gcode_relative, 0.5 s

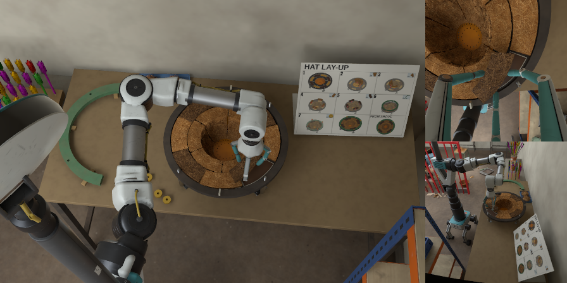R -185 -591 154, 1 1 -100, -92 39 -1, 62, tips 0 -37 199, 32 18 199, -33 18 199. Base. Camera -336 156 1748, 17 -44 -88, -95 -31 -2

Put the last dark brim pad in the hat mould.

G91 G1 X-22.2 Y-3.1 Z-1.5 A-0.1 B0.2 C-6.1 S47.1
M100 (index) 1.2 0.0 0.4
